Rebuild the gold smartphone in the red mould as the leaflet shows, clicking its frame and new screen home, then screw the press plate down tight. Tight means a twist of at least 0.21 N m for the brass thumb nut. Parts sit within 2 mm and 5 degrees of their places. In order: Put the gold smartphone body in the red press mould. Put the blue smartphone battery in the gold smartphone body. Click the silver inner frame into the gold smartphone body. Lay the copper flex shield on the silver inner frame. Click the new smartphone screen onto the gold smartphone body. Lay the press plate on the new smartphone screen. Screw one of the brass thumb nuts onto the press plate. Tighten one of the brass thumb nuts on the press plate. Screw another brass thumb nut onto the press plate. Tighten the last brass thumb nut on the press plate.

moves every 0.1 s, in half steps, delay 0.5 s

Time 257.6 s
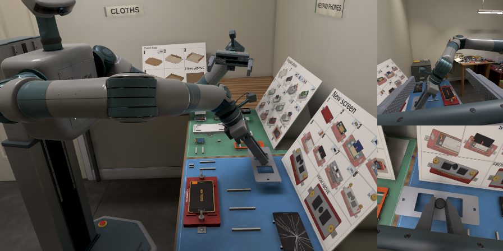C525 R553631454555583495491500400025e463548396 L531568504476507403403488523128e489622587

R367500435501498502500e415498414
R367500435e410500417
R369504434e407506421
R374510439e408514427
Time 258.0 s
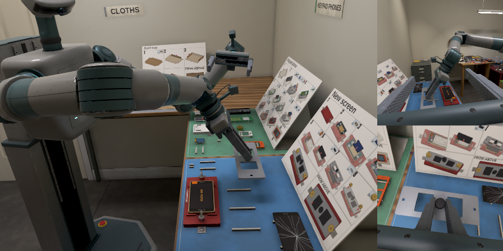C525 R533623445555583495492500400025e450541378 L531568504476507403403488523128e489622587

R396524450e425524441
R422534465e448530458
R455530479
hold
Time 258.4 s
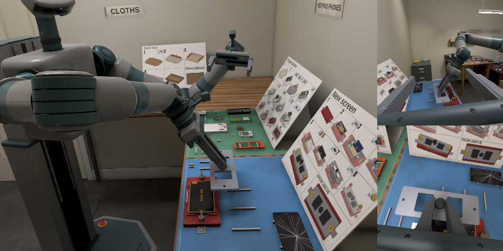C525 R515623435555583496492500400025e439540367 L531568504476507403403488523128e489622587

hold
hold
hold
R509500500
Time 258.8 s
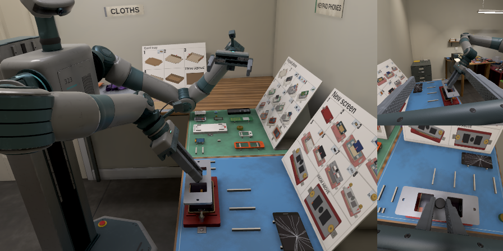C525 R497626427555583496493501400025e426543357 L531568503476507403403488523128e489622587

R520502498
R529502498497498499500
R529502498
R520502498499500498500
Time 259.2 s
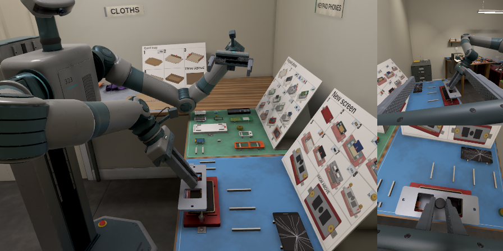C525 R494629425555584496493500400025e424545355 L531568503476507403403488523128e489622586

R509502500
R500504500
R498508501
R498512501
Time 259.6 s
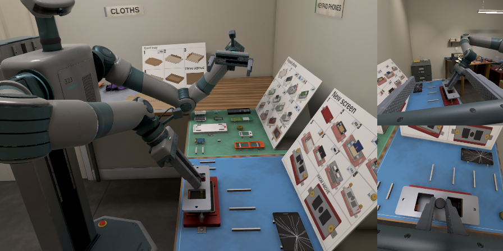C525 R499629425555584496493500400025e426545356 L531568503476507403403488523128e489622586

R498514501
hold
hold
hold
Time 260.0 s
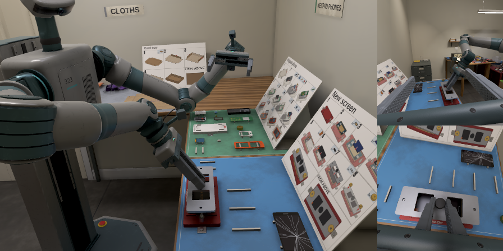C525 R500630425555583496493500400025e426546356 L531568503476507403403488523128e489622587

hold
R497506499e504500503
R497514499
R498518501
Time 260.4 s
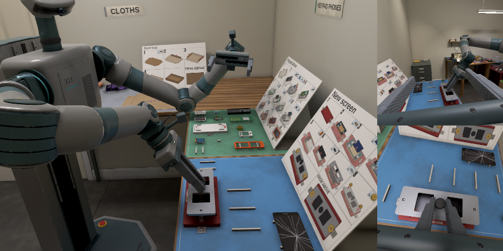C525 R500633425555583496493500400025e427548356 L531568503476507403403488523128e489622587

R498516501
R498510501
R498506501500500500515
hold
hold
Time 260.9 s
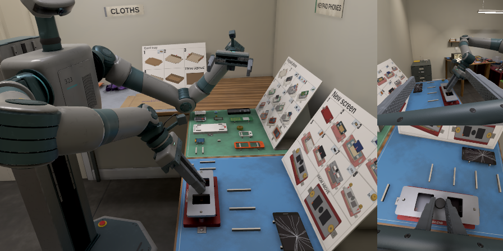C525 R500635425555583496493500400025e428549357 L531568503476507403403488523128e489622587

hold
hold
hold
R497474499496496502500
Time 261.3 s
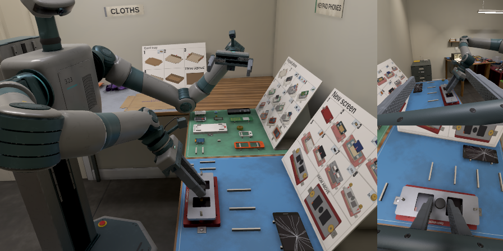C525 R500636425555583496493500400040e428550357 L531568503476507403403488523128e489622587

R496452493494490506506
R494436464484472513500e463428490
R488440431474452523506e444418485
R484458407468438529500e431424478
R483476398467430531506
R483490398470426532500
